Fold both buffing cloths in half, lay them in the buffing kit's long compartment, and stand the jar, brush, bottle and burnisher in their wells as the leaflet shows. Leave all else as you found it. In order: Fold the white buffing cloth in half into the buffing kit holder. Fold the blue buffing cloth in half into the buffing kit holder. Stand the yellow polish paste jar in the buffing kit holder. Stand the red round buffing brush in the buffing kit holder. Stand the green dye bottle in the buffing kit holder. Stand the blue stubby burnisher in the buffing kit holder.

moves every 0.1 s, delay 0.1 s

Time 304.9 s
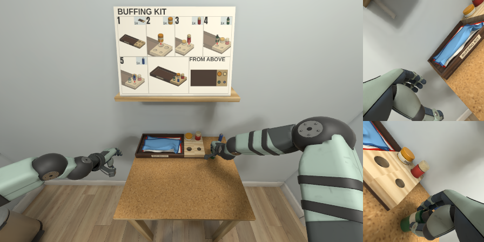C538 R545648362500599514501486599023t513520604i518554605m503556606r489549602e575550296 L421629335501598518498518402060t513497605i518425606m503425606r489425602e375566253 E500538

hold
hold
R497493500
R492485502
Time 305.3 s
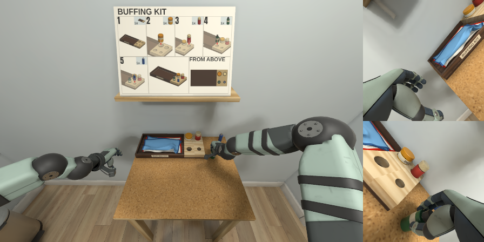C538 R545648362500599514501486599023t513520604i518554605m503556606r489549602e574549296 L421629335501598518498518402060t513497605i518425606m503425606r489425602e375566253 E500538

R485477503
R477473504
R468475507
R462481509
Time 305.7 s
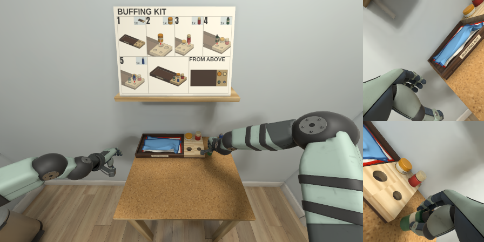C538 R537638364500599514501486599023t513520604i518554605m503556606r489549602e567544295 L421629335501598518498518402060t513497605i518425606m503425606r489425602e375566253 E500538

R458489510
R457496509
R461500508
R467502507
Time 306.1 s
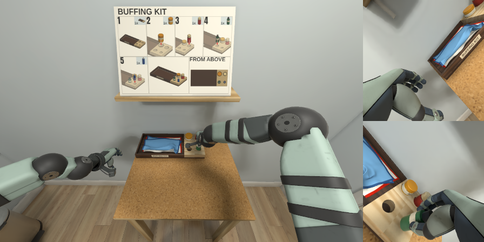C538 R519634369500599514501486599023t513520604i518554605m503556606r489549602e553546298 L421630335501598518498518402060t513497605i518425606m503425606r489425602e376566253 E500538

R477505505m500492497
R486506502
R495504500
hold
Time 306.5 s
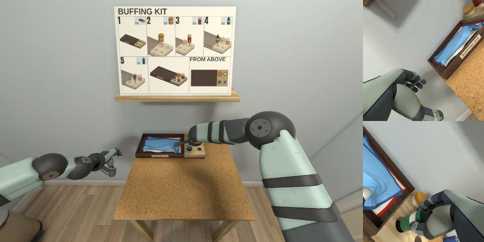C538 R510637371500599514501486599023t513520604i518554605m503556606r489549602e547549299 L421629335501598518498518402060t513497605i518425606m503425606r489425602e376565253 E500538

hold
R501499499
hold
R501501500
R502502500
